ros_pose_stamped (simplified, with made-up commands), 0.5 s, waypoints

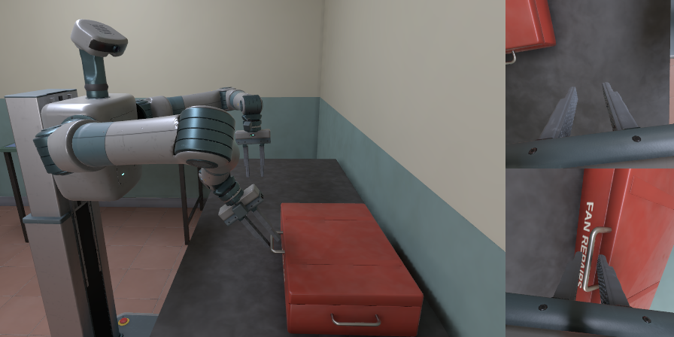R 581 -125 105, 62 0 -79, 79 1 62, 26. L 517 219 192, 5 -7 -100, -100 -1 -5, 44. Base. Camera 584 -1028 625, -6 95 -31, 100 6 -1
right_pose: {position: {x: 0.5814, y: -0.1250, z: 0.1048}, orientation: {x: 0.664, y: 0.673, z: 0.231, w: 0.231}}
right_gripper: {position: 0.0258}
left_pose: {position: {x: 0.5168, y: 0.2189, z: 0.1918}, orientation: {x: 0.710, y: -0.703, z: 0.042, w: 0.005}}
left_gripper: {position: 0.0437}
base: {forward: 0.0000, left: 0.0000, turn_left: 0.000}

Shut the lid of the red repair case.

right_pose: {position: {x: 0.5670, y: -0.1252, z: 0.1229}, orientation: {x: 0.669, y: 0.678, z: 0.216, w: 0.214}}
right_gripper: {position: 0.0298}
left_pose: {position: {x: 0.5167, y: 0.2186, z: 0.1919}, orientation: {x: 0.710, y: -0.703, z: 0.041, w: 0.005}}
base: {forward: 0.0000, left: -0.0001, turn_left: 0.000}
